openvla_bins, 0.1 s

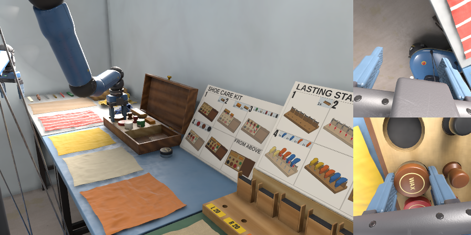R -293 4 1544, 1 95 31, 84 -17 51, 52. L -844 -113 1578, 0 95 31, 98 6 -20, 94. Base. Camera 548, 0 -95 -31

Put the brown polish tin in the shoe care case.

128 129 129 128 128 128 129 128 128 128 128 128 128 255 128 128 128
